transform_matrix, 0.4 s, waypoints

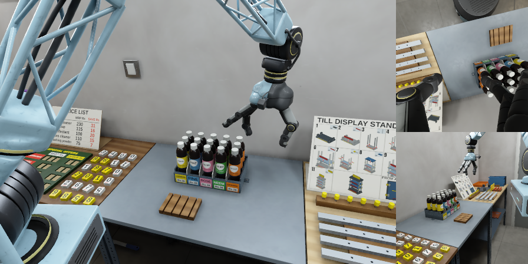R 479 -528 328, 4 7 -100, 49 87 8, 89, tips 0 -57 176, 30 125 157, 0 55 178, -30 125 157. Base. Camera -228 -406 717, 88 11 -47, 9 -99 -6
matrix: -0.873 0.487 0.036 0.479 0.488 0.870 0.069 -0.528 0.003 0.078 -0.997 0.328; gripper: 0.089; thumb: 0.000 -0.057 0.176; index: 0.030 0.125 0.157; middle: 0.000 0.055 0.178; ring: -0.030 0.125 0.157
base: 0.000 0.000 0.000

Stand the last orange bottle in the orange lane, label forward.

done
